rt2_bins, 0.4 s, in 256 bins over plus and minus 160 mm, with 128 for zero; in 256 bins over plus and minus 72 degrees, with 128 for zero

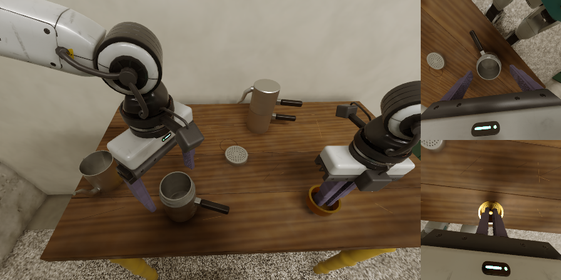R 343 -267 61, 1 0 -100, 0 -100 0, 11. L 351 83 123, 0 0 -100, -82 57 0, 110. Base. Camera 150 0 467, 69 0 -73, 0 -100 0

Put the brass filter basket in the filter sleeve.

0 130 202 158 128 128 134 255 129 140 127 99 133 142 36 128 128 128
